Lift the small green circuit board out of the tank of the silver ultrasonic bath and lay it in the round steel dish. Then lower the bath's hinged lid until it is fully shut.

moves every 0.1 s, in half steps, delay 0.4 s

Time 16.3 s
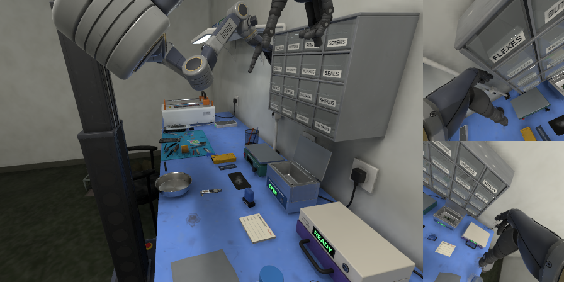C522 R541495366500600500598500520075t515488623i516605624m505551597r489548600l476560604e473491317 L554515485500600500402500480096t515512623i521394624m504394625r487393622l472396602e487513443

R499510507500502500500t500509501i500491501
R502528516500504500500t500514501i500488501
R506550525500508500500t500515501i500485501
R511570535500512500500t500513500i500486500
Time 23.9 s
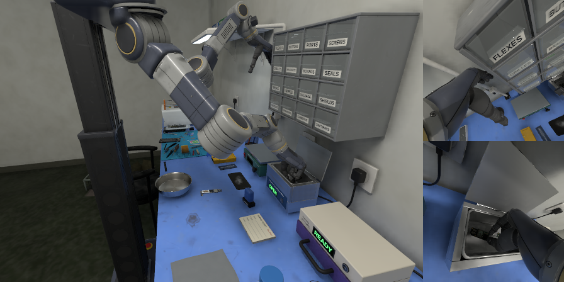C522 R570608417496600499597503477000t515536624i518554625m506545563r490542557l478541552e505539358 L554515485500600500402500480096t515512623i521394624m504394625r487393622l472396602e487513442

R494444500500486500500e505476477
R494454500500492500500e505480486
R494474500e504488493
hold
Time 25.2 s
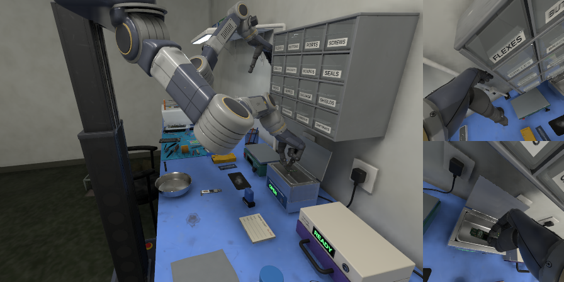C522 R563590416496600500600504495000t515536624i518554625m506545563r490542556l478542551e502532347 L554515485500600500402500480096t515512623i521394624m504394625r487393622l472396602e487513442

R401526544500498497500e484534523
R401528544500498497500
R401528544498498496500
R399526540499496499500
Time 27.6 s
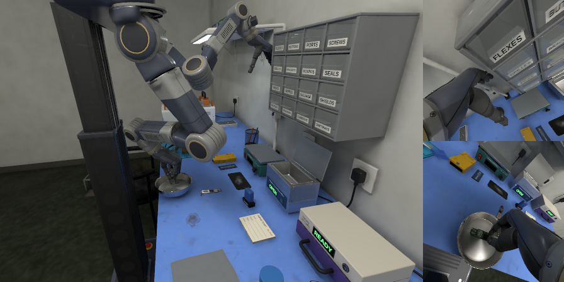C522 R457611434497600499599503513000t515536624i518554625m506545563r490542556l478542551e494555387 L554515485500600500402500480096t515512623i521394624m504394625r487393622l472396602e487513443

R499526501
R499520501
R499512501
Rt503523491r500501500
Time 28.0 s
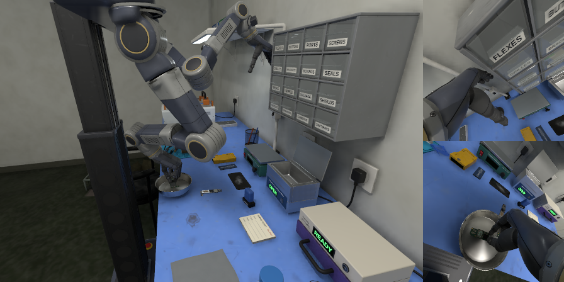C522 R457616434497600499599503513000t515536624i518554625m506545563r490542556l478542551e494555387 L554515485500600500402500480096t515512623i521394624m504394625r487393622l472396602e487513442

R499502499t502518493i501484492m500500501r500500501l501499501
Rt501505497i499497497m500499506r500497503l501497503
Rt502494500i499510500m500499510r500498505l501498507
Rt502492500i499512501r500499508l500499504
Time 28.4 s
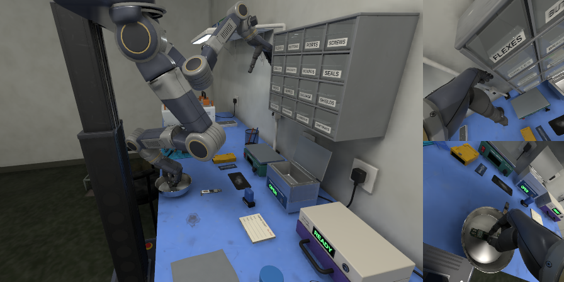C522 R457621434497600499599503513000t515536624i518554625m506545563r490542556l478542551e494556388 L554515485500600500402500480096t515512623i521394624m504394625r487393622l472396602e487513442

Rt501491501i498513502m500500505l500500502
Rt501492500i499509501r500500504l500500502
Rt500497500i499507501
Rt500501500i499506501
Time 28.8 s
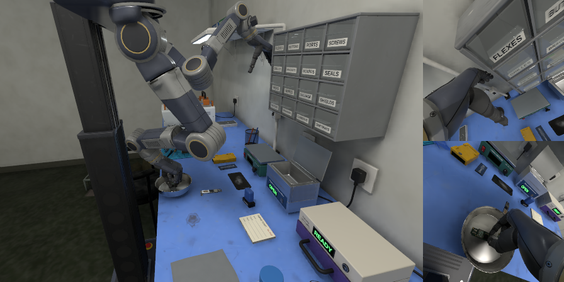C522 R457621434497600499599503513000t514535624i516556624m506543569r490540559l479540554e494556388 L554515485500600500402500480096t515512623i521394624m504394625r487393622l472396602e487513442

Rl500500501
Ri499506501
hold
hold
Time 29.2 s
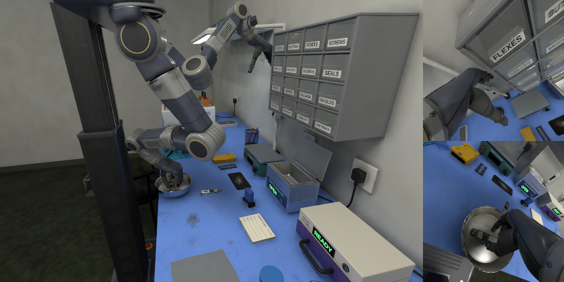C522 R457621434497600499599503513013t516527624i515566625m506543574r490540566l478540559e494556388 L554515485500600500402500480096t515512623i521394624m504394625r487393622l472396602e487513442

R504480501
R511456502
R527440503500502500500i500498500
R547434500501502499500t499495500i500501499
R572448496501502496500t499487500i500510499
R592470496500504494500t499486500i500512500
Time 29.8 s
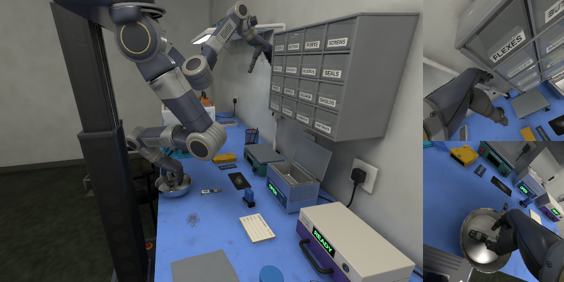C522 R458618434497600499599503513015t516527624i515571626m506543574r490540566l478540559e494555388 L554515485500600500402500480096t515512623i521394624m504394625r487393622l472396602e487513442

R600482495500506494500i500508500
R602482494500506494500e555438461
R600482493500506494500e550434462
R600482493500506494500t501500500e540436458
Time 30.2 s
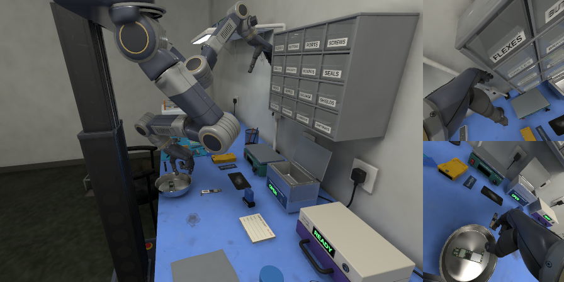C522 R474605434499600500599501511030t514516624i515579625m506543574r490540566l478540559e507546383 L554515485500600500402500480096t515512623i521394624m504394625r487393622l472396602e487513442

R599480488501504493500e533436457
R597476484501502490500e527436457
R594472479502500486500e521434457
R590470469504500481500e514434456
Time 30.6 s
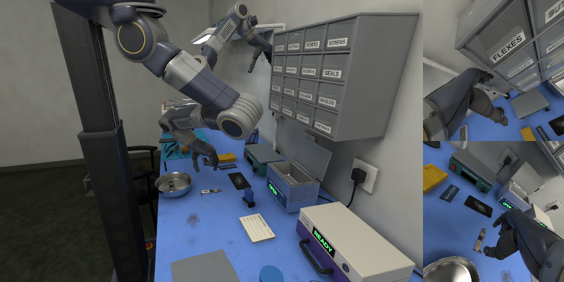C522 R494602433502600500600498507035t514512624i515581625m506543574r490540566l478540559e516536377 L554515485500600500402500480096t515512623i521394624m504394625r487393622l472396602e487513442

R584466458502498477500e508434453
R578462449502494474500e498436446
R569458444503492470500e476454426
R563456439505492466500e430490385
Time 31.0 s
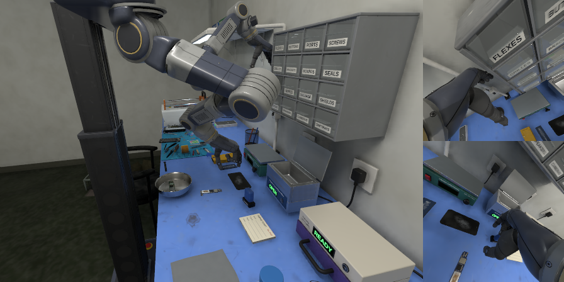C522 R517597428511599501599489506035t515513624i515581625m506543574r490540566l478540559e522521367 L554515485500600500402500480096t515512623i521394624m504394625r487393622l472396602e487513442

R562456434505490466500e385512365
R560458433505490466500e378508385
R559462443506492464500e391510420
R560468457506492464500e404524448
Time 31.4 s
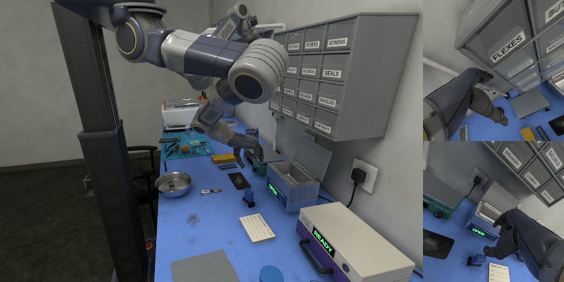C522 R537587415534594505593466510035t515513624i515581625m506543574r490540566l478540559e516508346 L554515485500600500402500480096t515512623i521394624m504394625r487393622l472396602e487513442

R560478474505494466500e420542471
R559486484503496467500e440554493
R556492495505498469500e472554512
R554498507508500469500e504548525
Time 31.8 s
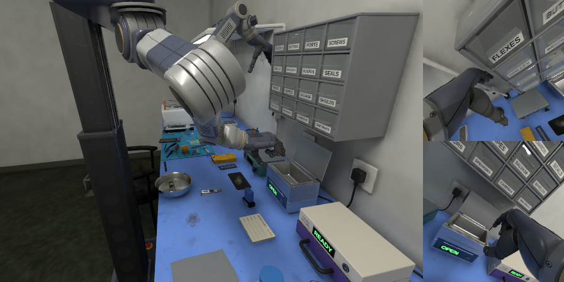C522 R550579403554583511582445514035t515513624i515581625m506543574r490540566l478540559e496510329 L554515484500600500402500480096t515512623i521394624m504394625r487393622l472396602e487513442

R553502514509500470500
R550502514508500471500e514550535
R540500510505500477500e500548530
R527500506502500483500e501534523
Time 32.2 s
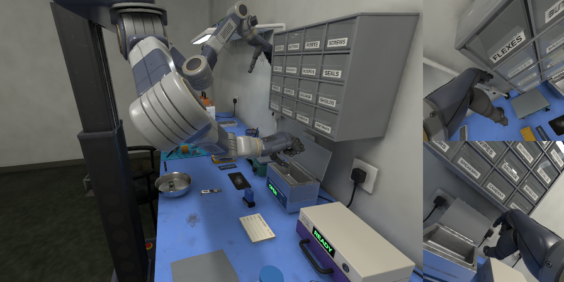C522 R564576400572568515566426514035t515513624i515581625m506543574r490540566l478540559e484520326 L554515485500600500402500480096t515512623i521394624m504394625r487393622l472396602e487513443

R511498505
hold
R499498501
hold
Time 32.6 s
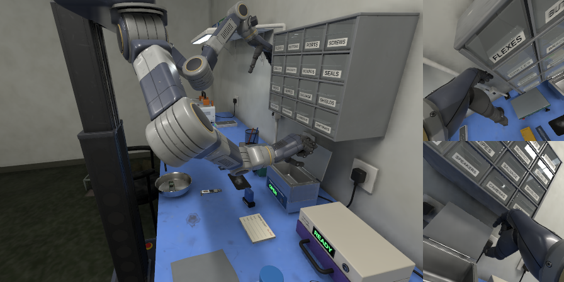C522 R575576403584551518550414510035t515513624i515581625m506543574r490540566l478540559e486531334 L554515485500600500402500480096t515512623i521394624m504394625r487393622l472396602e487513442

R501500501
R521500506
R544500511
R550502511
R543506510t500501500i500499500
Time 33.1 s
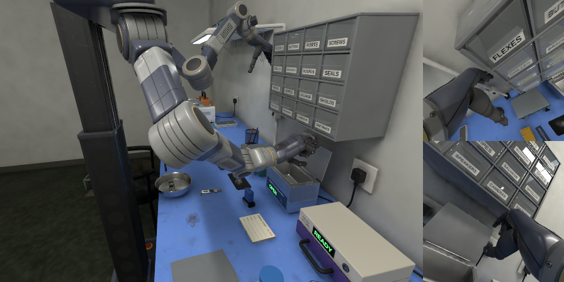C522 R576576403585550518549414510035t515513624i515581625m506543574r490540566l478540559e486532335 L554515485500600500402500480096t515512623i521394624m504394625r487393622l472396602e487513442

R529512508t500506500i501495500m500500499r500500499
R514516505t500503500i500497500m500500501r500500501
R496510502t500503500i500497500m499500500r499500500
R482500499t500505499i500494499m500500497r500500498l501500498
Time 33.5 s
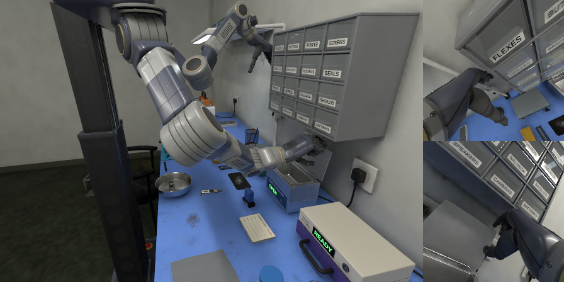C522 R584577405585550518549414510035t515513624i515581625m506543574r490540566l478540559e491533338 L554515485500600500402500480096t515512623i521394624m504394625r487393622l472396602e487513442

R476494497t500507499i501493499r500500497
R473492497t500505500m500500497r500500497l501500497
R469492495t500503500i500496500m500500497r500500497
R469492495t500503500i500496500m500500497r500500497l500500498
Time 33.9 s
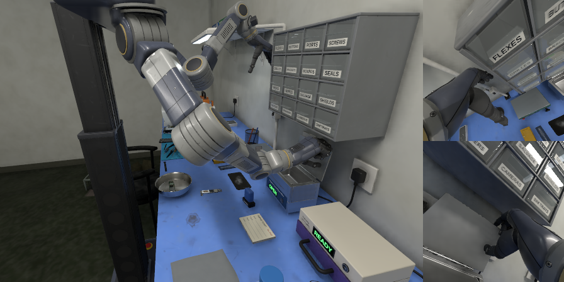C522 R588580406585550518549414510029t515516624i515578625m506543574r490540566l478540559e494534341 L554515485500600500402500480096t515512623i521394624m504394625r487393622l472396602e487514442

R469494495t500504500i500495500m500500497r500500497l500500498
R467494497500500503500m500500497r500501498l500501498
R466496495499502507500t500504500i500496500m500501498r500501498
R467498494497500509500i500497500l500501499
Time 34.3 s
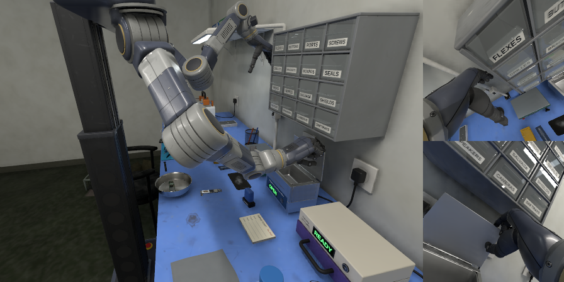C522 R583578404585550518549414510020t515523624i516572625m506544570r490540562l479540556e490534338 L554515485500600500402500480096t515512623i521394624m504394625r487393622l472396602e487514442

R472502495498500511500t500505499i500496499r500501499
R473510497496500516500t499502501i499498501m500499509r500499507l500498506
R473518497495500520500t499502501
R473524497495500523500t500502501i500498501
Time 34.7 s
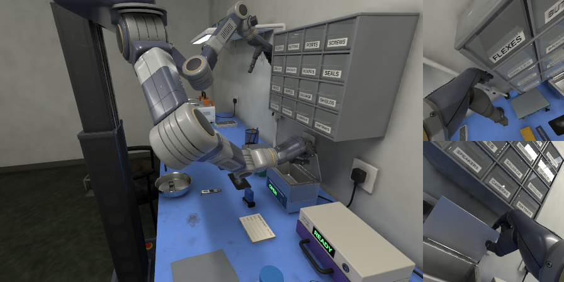C522 R576578403583553517552415510013t516527624i516567625m506544566r490541559l479541553e486532335 L554515485500600500402500480096t515512623i521394624m504394625r487393622l472396602e487513442

R477526498496500521500t500503499i500497499m500501501
R480528498496500521500t501508498i501492498m500500498r500501498l501501498
R483530498495500523500t500501500i500499500m500501500r500500501l501500501
R486530500494498521500m500500501r500500501
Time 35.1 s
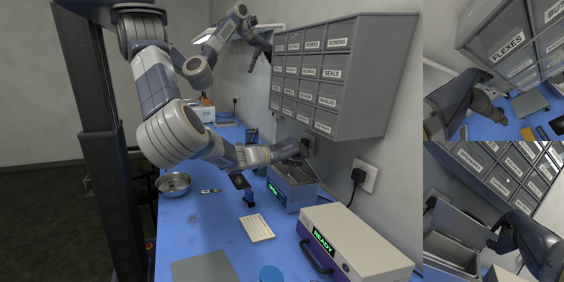C522 R569581402575564515563423513008t515530625i515564626m506543574r490540565l478539559e482529331 L554515485500600500402500480096t515512623i521394624m504394625r487393622l472396602e487513442

R486526500495498520500t500497501e516486498
R486524498496500519500e516486498
R487518499498500514500t500499500
R489512500497500509500
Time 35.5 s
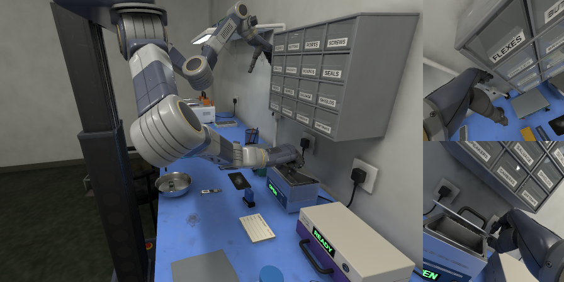C522 R565588401565575513574434515001t515535624i516559625m506543573r490540565l479539558e481528330 L554515485500600500402500480096t515512623i521394624m504394625r487393622l472396602e487513442

R492508500
R492504500
R492506500
R492506500
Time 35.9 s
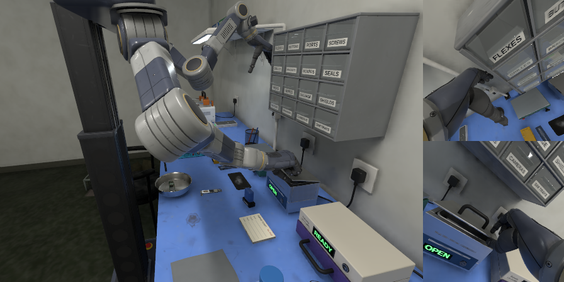C522 R562594400554584512582445517006t515531625i515561625m506543574r490540566l479539560e484525329 L554515485500600500402500480096t515512623i521394624m504394625r487393622l472396602e487514442

R492506500i500499500
R492508500
R493504499t500499500
R492502500
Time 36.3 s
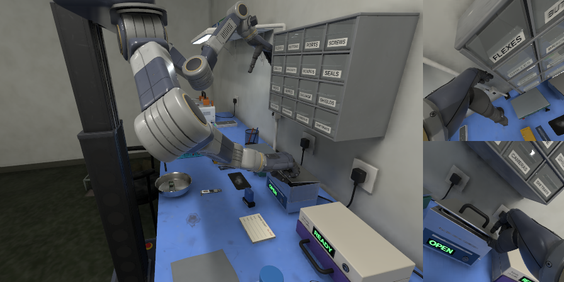C522 R561595400553584511583446517003t515534624i515562626m506543574r490540566l479539560e483526329 L554515485500600500402500480096t515512623i521394624m504394625r487393622l472396602e487513442

Rt500501500
hold
hold
R487494499
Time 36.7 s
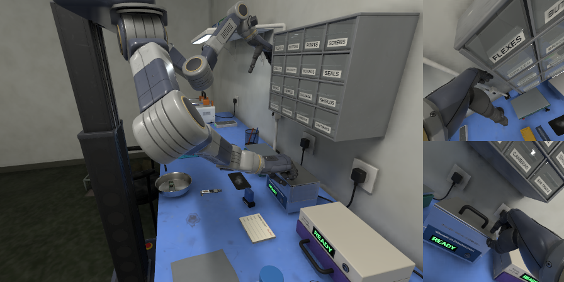C522 R559597400552584511583447517006t515531624i515561626m506544574r490540566l479539560e482526329 L554515485500600500402500480096t515512623i521394624m504394625r487393622l472396602e487514442

R476486497t500497500i500503500
R469472495500500503500
R464458494499500504500t500497500i500504500
R462444494499500507500t500494500i499506500e495450476
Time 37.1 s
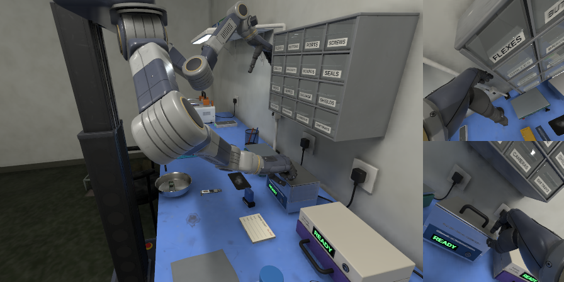C522 R559597400552584511583446517005t515532624i515561626m506544574r490540566l479539560e482527329 L554515485500600500402500480096t515512623i521394624m504394625r487393622l472396602e487513442

R460436493497500509500t500497500i499503500e498438473
R459434494497500509500t500491500i500508500e494438475
R459436494497500509500i500507500e491440478
R463450495499500507500e491450483
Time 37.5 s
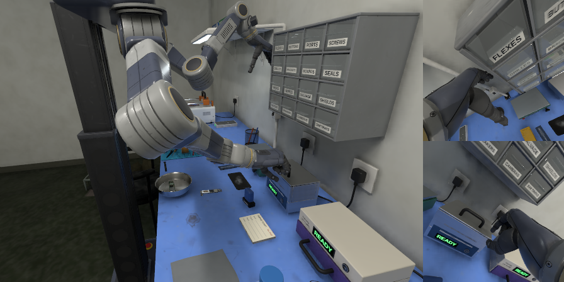C522 R552590398550586511584449517010t515529624i516565625m506544574r490540566l479539560e479522326 L554515485500600500402500480096t515512623i521394624m504394625r487393622l472396602e487513442

R472466495499500504500
R483484498
hold
hold
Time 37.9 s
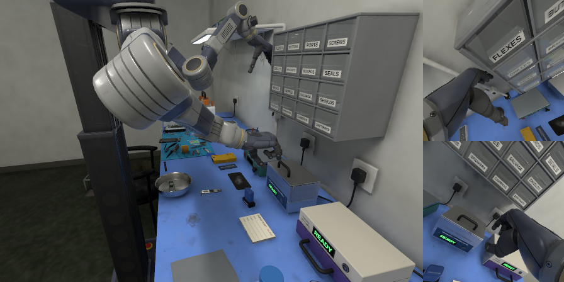C522 R543576396545589509587455518023t515520624i515573626m506544574r490540566l479539560e477508320 L554515485500600500402500480096t515512623i521394624m504394625r487393622l472396602e487513442

hold
hold
hold
hold
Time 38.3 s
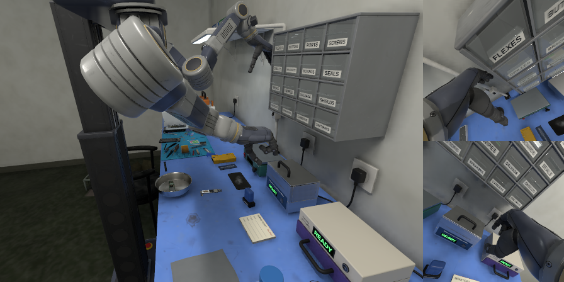C522 R540573396543590509588456518025t515519624i515574626m506544574r490540566l479539560e475504319 L554515485500600500402500480096t515512623i521394624m504394625r487393622l472396602e487513443

hold
hold
hold
hold
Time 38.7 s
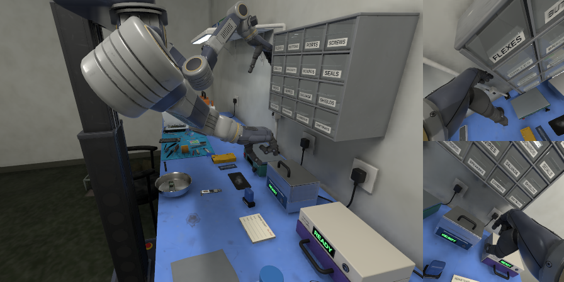C522 R540573396543590509588456518025t515519624i515574626m506544574r490540566l479539560e475504319 L554515485500600500402500480096t515512623i521394624m504394625r487393622l472396602e487513443

hold
hold
hold
hold
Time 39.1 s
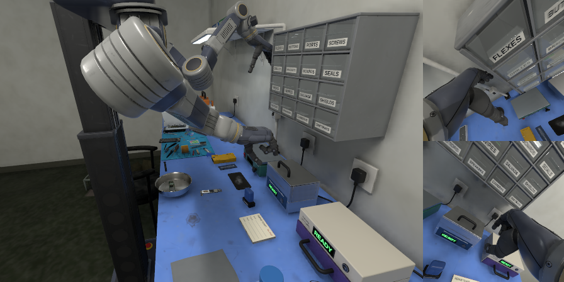C522 R540573396543590509588456518025t515519624i515574626m506544574r490540566l479539560e475504319 L554515485500600500402500480096t515512623i521394624m504394625r487393622l472396602e487513443

done
